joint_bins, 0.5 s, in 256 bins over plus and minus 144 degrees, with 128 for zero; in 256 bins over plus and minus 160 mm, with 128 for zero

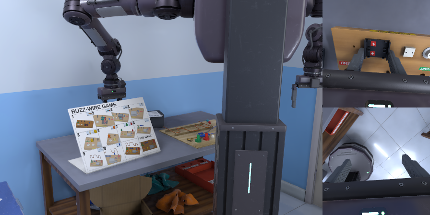R joints 89 72 -110 113 -71 -8 129, 388 -331 160, 0 0 -100, 0 -100 0, 110. L joints 74 81 -103 93 -61 -4 -43, 381 479 105, 0 0 -100, -59 81 0, 50. Torso joints 738. Base. Camera -953 162 459, 97 8 -23, 8 -100 0

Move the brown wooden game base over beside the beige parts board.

128 128 128 128 128 128 128 255 134 126 126 128 124 129 133 96 128 128 128 128
